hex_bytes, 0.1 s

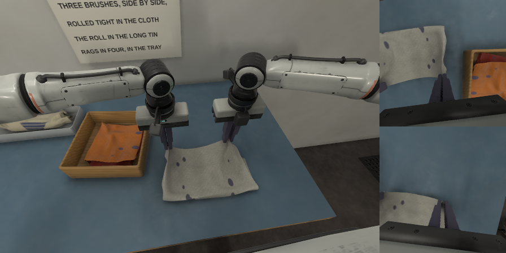R 128 460 338, -1 100 5, 99 0 14, 10. L -71 461 310, -1 100 4, -99 0 -14, 2. Base. Head -10 50. Camera 519, 0 76 64, 100 0 0

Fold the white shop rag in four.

86883A851800800800F0A7977CD858800800800F8C800800800800800
